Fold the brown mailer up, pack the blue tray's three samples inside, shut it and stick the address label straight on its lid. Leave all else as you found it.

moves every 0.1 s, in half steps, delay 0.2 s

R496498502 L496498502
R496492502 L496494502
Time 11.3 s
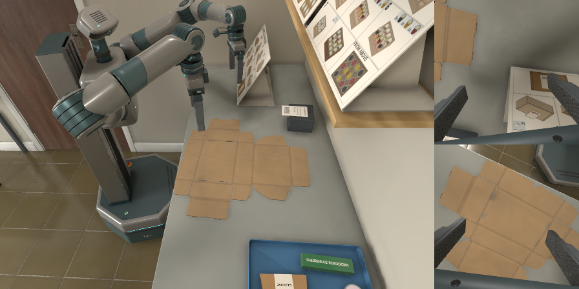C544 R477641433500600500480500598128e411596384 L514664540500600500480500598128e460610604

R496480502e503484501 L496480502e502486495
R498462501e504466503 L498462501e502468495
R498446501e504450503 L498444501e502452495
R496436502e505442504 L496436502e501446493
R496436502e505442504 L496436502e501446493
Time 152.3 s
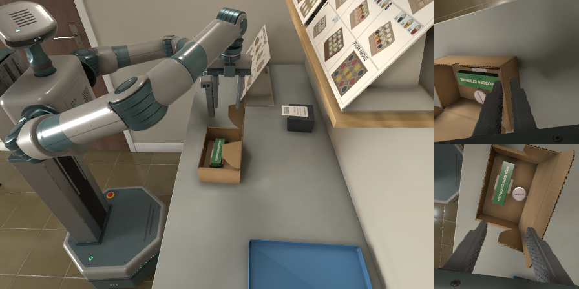C544 R506632438492600500600508494061e452584380 L488684484505585448511551585013e434646585

R566502496499508498500 L508536484496500498500
R536506494 L499524496
R515504496 L498514497
hold
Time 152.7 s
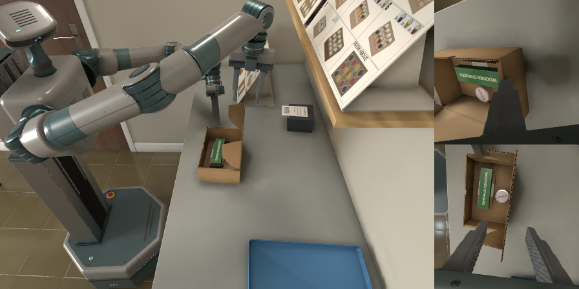C544 R519630439491600502598509485061e454586395 L491691480506583445512554583000e435651582

hold
hold
hold
hold
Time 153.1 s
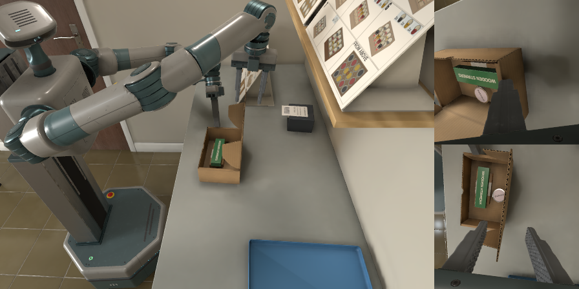C544 R520630439492600501599508486061e455587396 L491691480506583444512555583000e434652583

R486532498499500496500
R476564501498500491479
R473584501500500490500
R480582501501500494464
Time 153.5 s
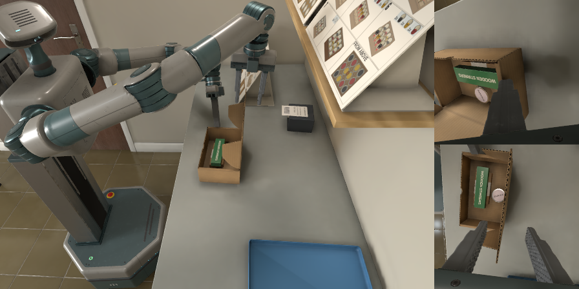C544 R518635439494600500599506486056e455588390 L491691480506583444512555583000e434652583

R487562500
R494540499500500500480
R497518500500500497500
R496508498500500490500 L497504500
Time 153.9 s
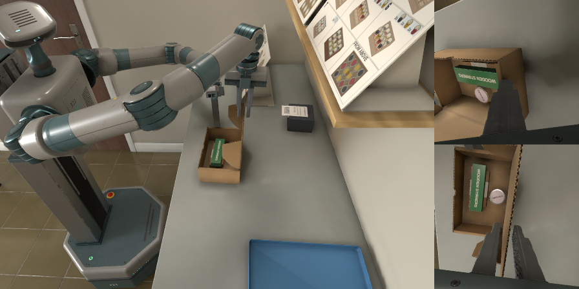C544 R516646439497600500599503486002e456592382 L491692480506583444512555583000e434652583

R494510499497502474500
R492510499494502457500e473472437
R489512499490502439500
R484514500487502429500
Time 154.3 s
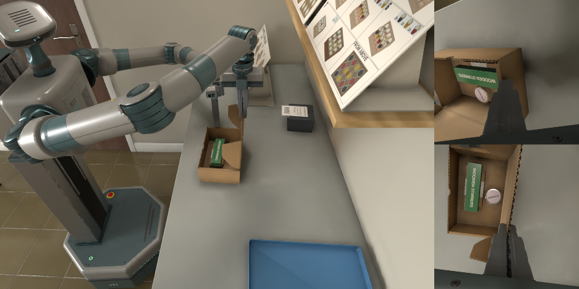C544 R515646439514599498598486486002e454590376 L491691480507583444512555583000e434652583

R484516500488502423500
R484518500485502417500e470460475
R486520498484502413500e484468502
R486522498482502410500e501476540
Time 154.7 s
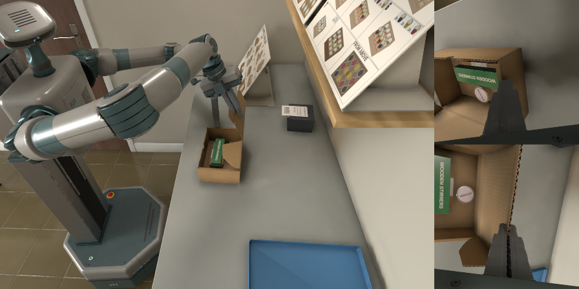C544 R513648440559580492580441489002e447582366 L491691480507583444512555583000e434652583

R487522500482502410500e526504571
R490522500482502412500e546534594
R491520502485502420500e554556600
R492514503490502442500 L499504498
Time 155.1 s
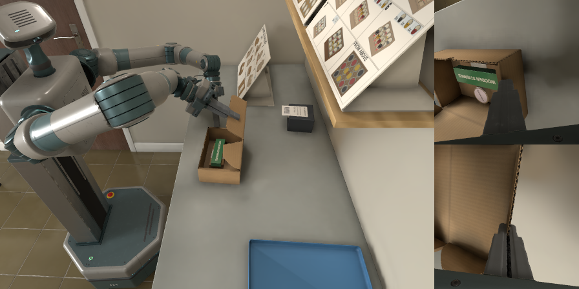C544 R511650439590541487541409494002e449581374 L491692480506583444512555583000e434652583

R491500502498502497500
R488486502507502551540e471466441
R481468502513502581540
R476452501517500589540
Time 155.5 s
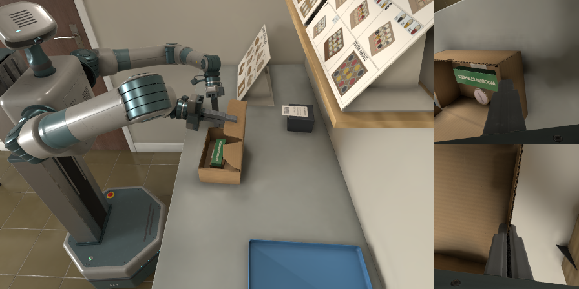C544 R510651440595529486528404497020e452584380 L491692480506583444512555583000e434652583

R469432506516500584533
R471422508517500579521
R491434505515500577500
R514458499515500577500
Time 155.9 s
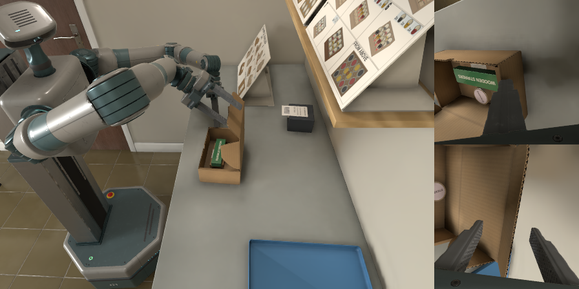C544 R506642440569571489570430490072e443573367 L491692480506583444512555583000e434652583

R531478494516498574479
R535492493514498566500
R535496493511498555500
R535500493509500549500
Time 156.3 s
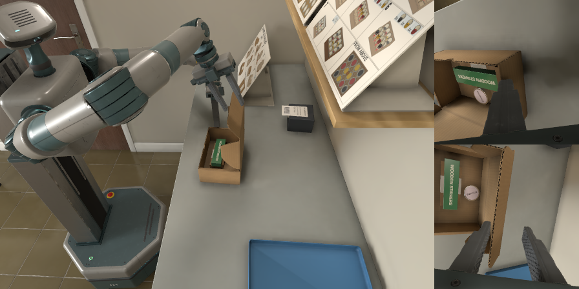C544 R510636440532595495594468486051e445577370 L491692480506583444512555583000e434652583

R535500493509500547500
R528500493507500538500
hold
hold
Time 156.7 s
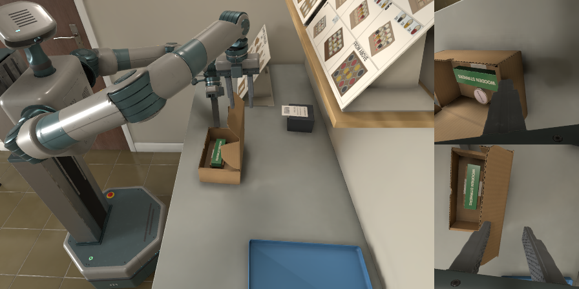C544 R516636439501600500599499486051e452584382 L491692480506583444512555583000e434652583

hold
hold
hold
R490500497 L498506497
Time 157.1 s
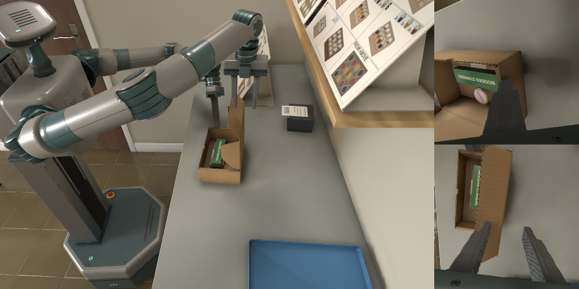C544 R517636439500600500599500486051e453585384 L491692480506583444512555583000e434652583

R482504496500502500503 L498508494
R482526496
R486550496
R477562500 L498508497
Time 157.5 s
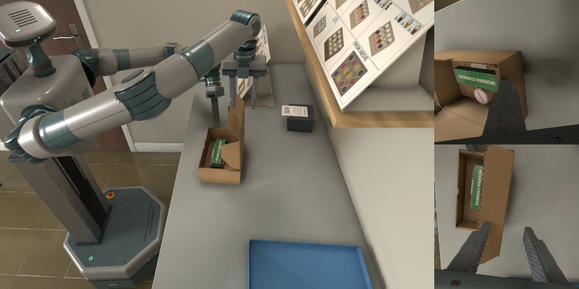C544 R515637439500600500599500485054e453585382 L491692480506583444512555583000e434652583

R462560504502500499510
R454556506
R455558505501500502506e499518470
R455562505502500509500
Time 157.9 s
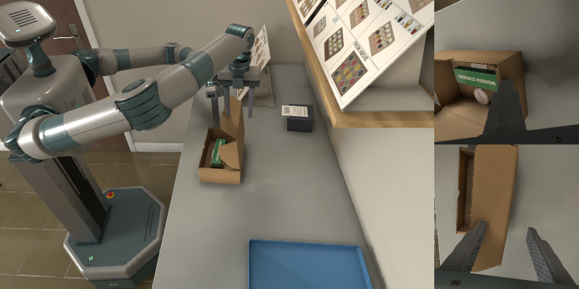C544 R510647440501600500599499485064e453588376 L491692480506583444512555583000e434652583

R455562505502500516472
R461554505499498506500
R471546502498498491480
R476538501496500482500
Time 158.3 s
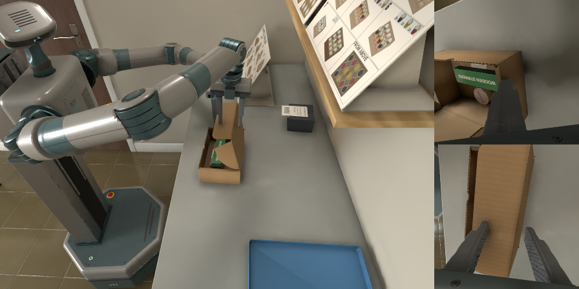C544 R502657441495600501599505485043e454592373 L491692480506583444512555583000e434652583

R476542501497500480500
R464546503495500471500
R451550506492500461500
R457540506494500467497
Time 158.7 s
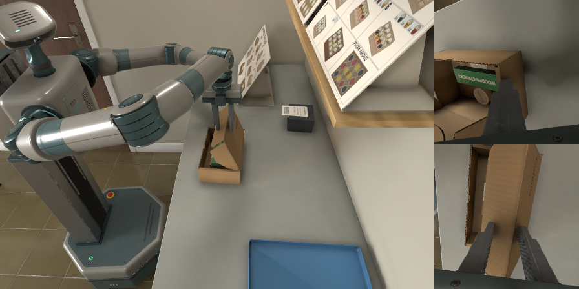C544 R498663441507600499599493485039e452591367 L491692480506583444512555583000e434652583

R474524503498500481506
R492508499499500496490
hold
R499502498501500502508
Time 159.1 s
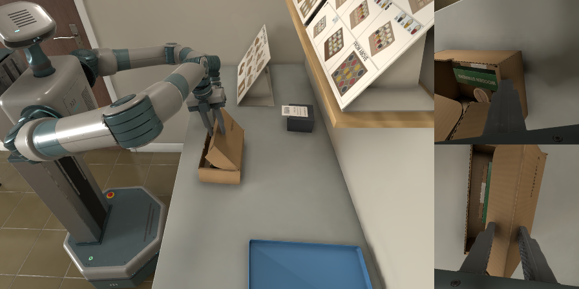C544 R493668442523597497596477486029e450589365 L491692480506583444512555583000e434652583

hold
hold
R502500499500500500497
R499500498 L499498498500500500500
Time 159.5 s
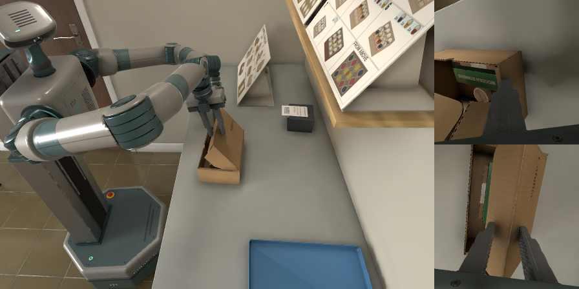C544 R492668442522598497596478486038e450589364 L491692480506583444512555583000e434652582

hold
hold
L499500498
hold
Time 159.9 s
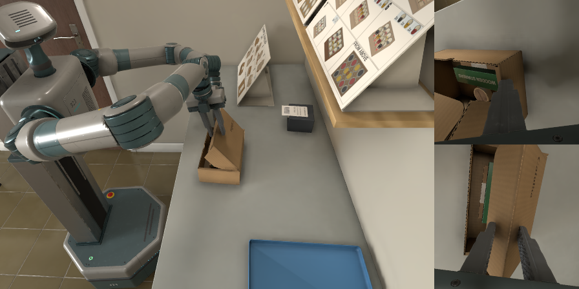C544 R493668442522597497596478486036e450589364 L491692480506582444512555582000e434652583

R492508499497500490500 L499502498
R478524502495500471500 L499506498
R467542503491500453500 L499508498
R462554504489500445500
R467560503490500442500 L499508498
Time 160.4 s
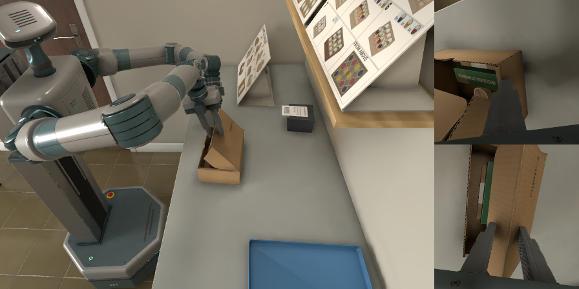C544 R490671442535593495592464486035e450588365 L491692480506582444512555582000e434652583

R471562502490500442500
R477556503495498468500
R483542501502500512500
R484526500507500551500e492508461
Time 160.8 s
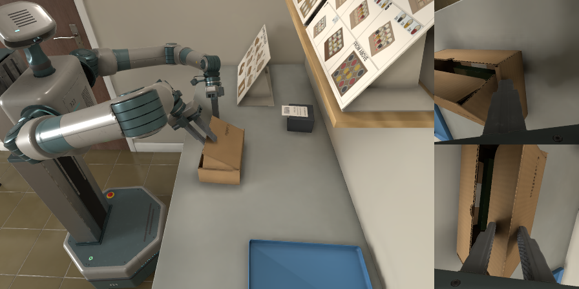C544 R485682443563577491576436489036e454591375 L491692480506582443512556582000e434653583

R484520500512500573500e488512446
R478522502514500566508e494522457
R474528506511500543500
R471536505505500519524 L498498504506500501500
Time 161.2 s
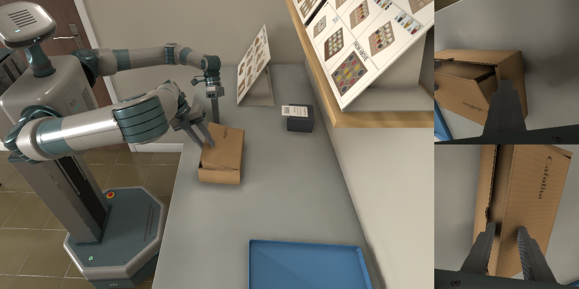C544 R482686443536593494592464487036e452593368 L491692480506582443512556582000e434653583

R475540504501500502500 L499478511511502504500
R482536504499500496506 L498460520517504505500
R491526502 L503442526518506506500
R493502501 L505442532521506507500
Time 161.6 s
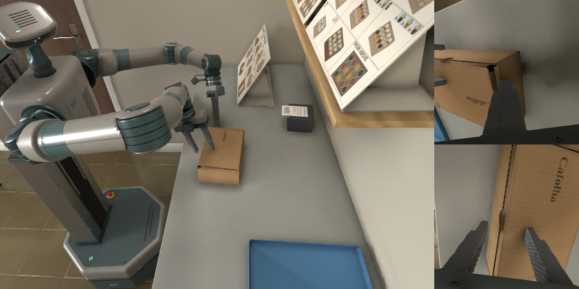C544 R478692444529595496594470486066e454597368 L491689482504585447511552584000e436650582

R490470500 L511446537519506508500
R487438500 L514450540519506508500
R487414500e477446493 L517450540519506508500
R488420502 L513458533517506505500
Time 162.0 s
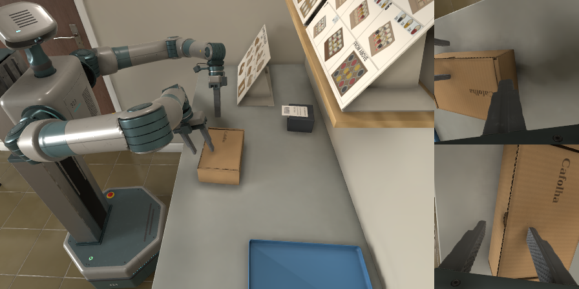C544 R477688444530595496594470486066e453595368 L493679489498591458512542590000e439641579

R493448501
L501490507
L498498501
R499498498 L499498498501500502500
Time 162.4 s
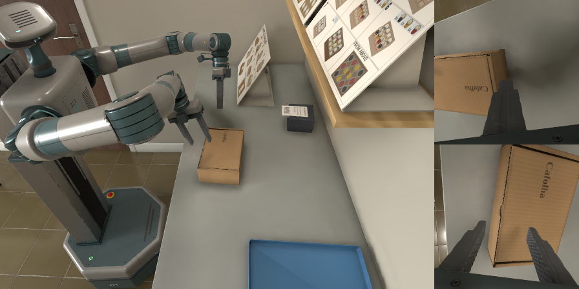C544 R476679444530595496594470486066e450588367 L494675492495593463514537592000e442636577

L497498500
hold
R502496496500494500500 L498498494497498500500
R519486482498468501500 L500494464485484507500
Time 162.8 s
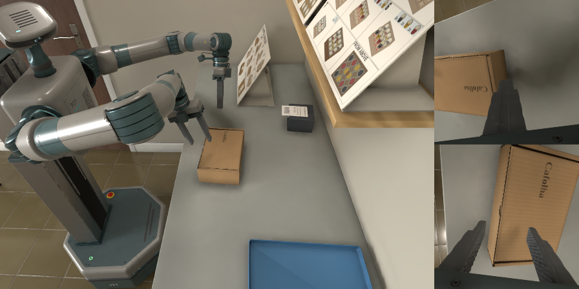C544 R476679444530595496594470486066e450588367 L495675492494593463513537592000e442635576

R540476466497440502485 L504490431472468512530
R554468452497418505500 L507482405461454521500
R557466447497410505500e469526412 L509474396456448528500
R557464450497408505485 L512468399452446533500
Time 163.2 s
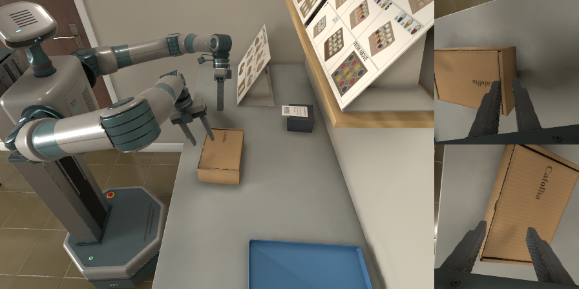C544 R481676440529596502595471513051e448590357 L496674483496587451498549587030e442639575

R555466454498408504500 L515460406453446537500
R555466457498410504500e490550449 L520454413451446541500e500542490
R555466457495410504486e503580459 L527448418451444544500
R555466454495408504500e518602478 L534444424447442549500
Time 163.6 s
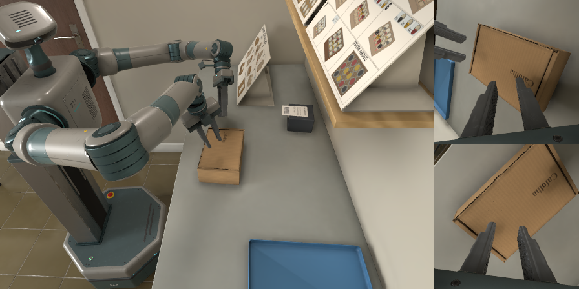C544 R491670432521597515575475561036e443595345 L499668467499569428461566564030e442646573

R557466450495404504491e528612496 L542438431445440556500
R554468452497414505500e528586513 L554436442441438564500
R545474460497428505487e526554523 L565432453438436570500
R527482476497452502500e517520522 L572436471436438571500
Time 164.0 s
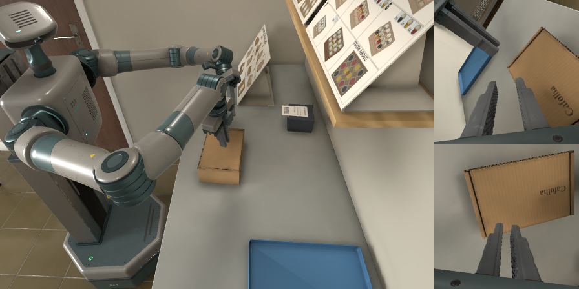C544 R502665424508598521534478591013e447612342 L506658455510545411425562523030e442653572

R511488488 L572444484440444566500
L555460495454460549500
L530478499476476527500
L511490501490490510500
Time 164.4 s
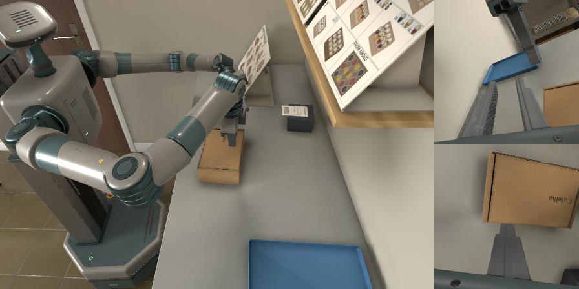C544 R505662421503598521514479597000e448614344 L518649451528519406407528478030e440659571

hold
hold
L497498500
hold
R498498501
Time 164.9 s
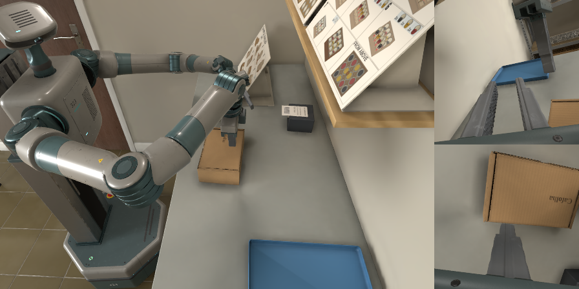C544 R505662421503598520514479597000e448614345 L520648451532517407407523473030e440659572

hold
hold
R498498501
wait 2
L502484499483496514500
L508472497466492527500
L516466500451488539500
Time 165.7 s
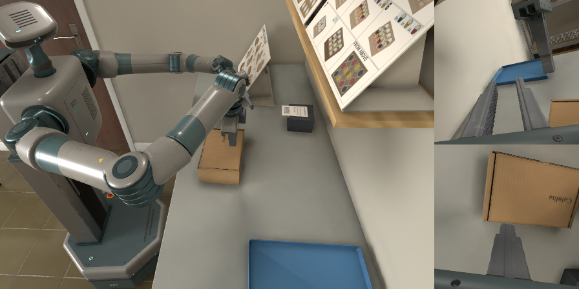C544 R506662421503598520514479597000e448614345 L520648451532515406406521472030e440659572

L522466505450486543500
L530472515451484544500
L536476520452482546500
L542486528450480547500
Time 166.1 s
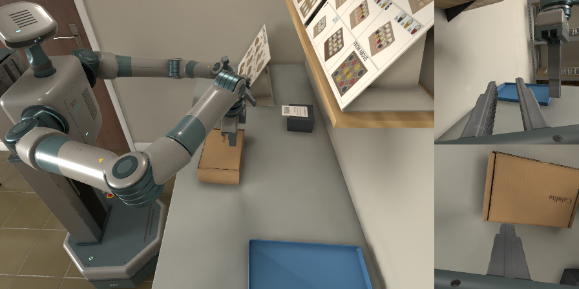C544 R506662421503598520514479597000e448614345 L524643452537496407408490463030e438668570

L547494534452478549500
L559500545453474547500
L569500555455470543500
L574506564457466542500
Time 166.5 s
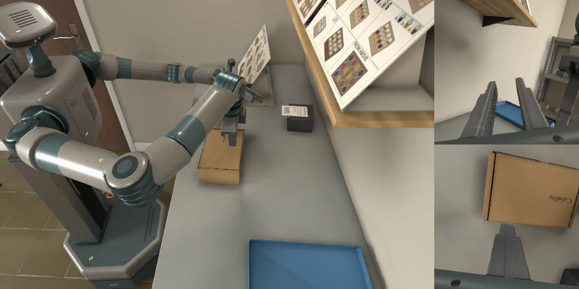C544 R506662421503598520514479597000e448614345 L532641457551483416420454460030e436672569

L572510571455464540500
L569514578455464540500
L565522582454464539500
L564526587457464539500
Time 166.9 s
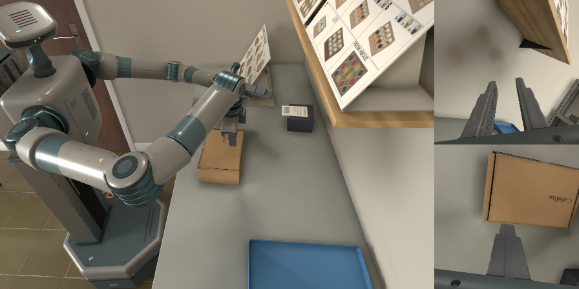C544 R506662421503598520514479597000e448614345 L544643469571477434442427463030e435670572

L561532590459462538500
L556540593463462540500
L549554591465462540500
L541566590467462542500
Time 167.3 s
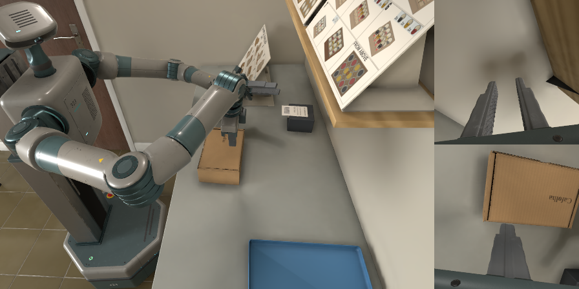C544 R506662421503598520514479597000e448614345 L556649487590482459471407476030e435669573

L532578589469462545500
L521590588470462546500
L513592581475464545500
L503570556483474534500
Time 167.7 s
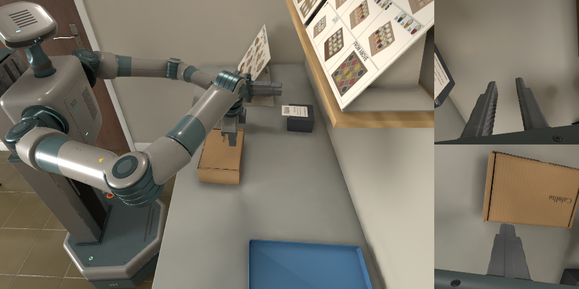C544 R506662421503598520514479597000e448614345 L561663502598500482499400492030e435668574

hold
hold
hold
hold
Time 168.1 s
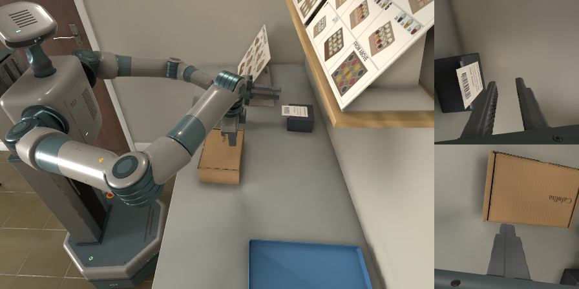C544 R506662421503598520514479597000e448614345 L562670507599510490510401498030e435668574

hold
hold
hold
L498496501
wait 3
L493536498
L490574497e488546484
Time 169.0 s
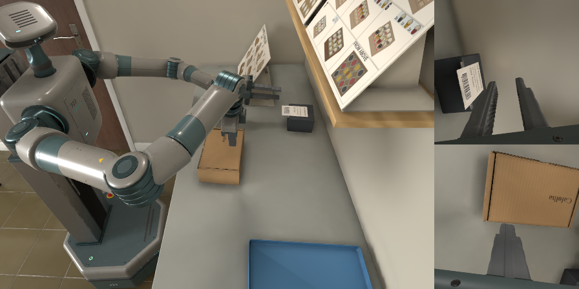C544 R506662421503598520514479597000e448614345 L562670507599510490510401498030e435668574

L489604496e483562478
L496598498e484558477
L500576497e489546476
L507550499e497530477
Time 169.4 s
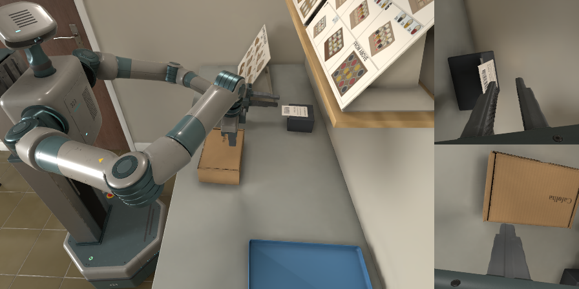C544 R506662421503598520514479597000e448614345 L561684507599511490511401498030e432676572

L523524494e512512470
L539510492e523500461
L544500488e528494458
L539498492e526492462
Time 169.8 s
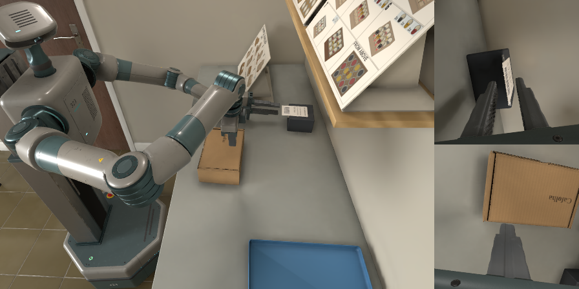C544 R506662421503598520514479597000e448614345 L564691506599510490510401498030e433680568

L526496494e519494472
L514496499e512500480
Le508500488
L500498500
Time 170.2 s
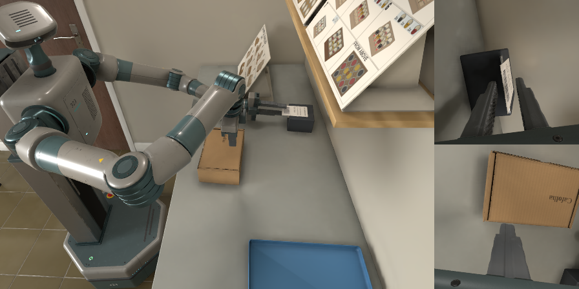C544 R506663421503598520514479597000e448614345 L570691505599510490510401498030e436679564

hold
L497498500500498500470
hold
hold
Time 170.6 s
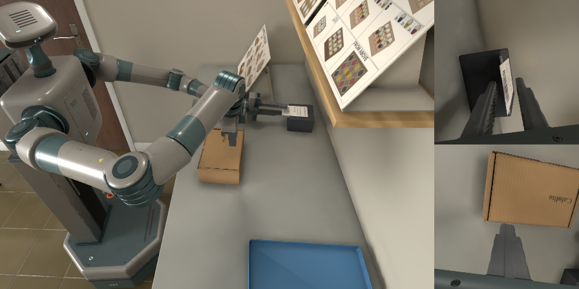C544 R506662421503598520514479597000e448614345 L571691505599511490510401498018e436679563

hold
L497496500
L496486501
L493470501
L479436496
